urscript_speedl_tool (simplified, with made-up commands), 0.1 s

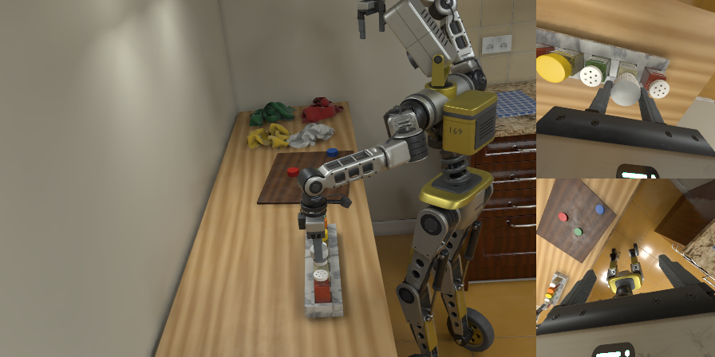R 343 456 2044, 0 100 0, 73 0 69, 110. L 32 828 1184, 0 100 -1, -9 -1 -100, 46. Base. Camera 974, -6 45 89, 99 13 0

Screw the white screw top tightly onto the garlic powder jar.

right: speedl(in_tool([0.000, 0.000, 0.000, 0.00, 0.00, 0.00]), a=5)
right: rq_move(0)
left: speedl(in_tool([0.010, -0.002, 0.021, 0.00, 0.00, 0.00]), a=5)
left: rq_move(172)
set_base([0.000, 0.000, 0.00])
